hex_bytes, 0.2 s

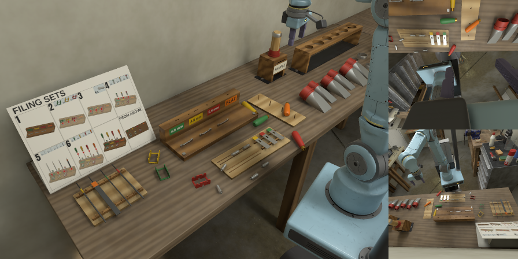R 324 451 1014, 0 100 0, 62 0 78, 72. Camera 819, -1 63 77, 100 1 0

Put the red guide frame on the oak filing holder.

8207B78008008007D5000
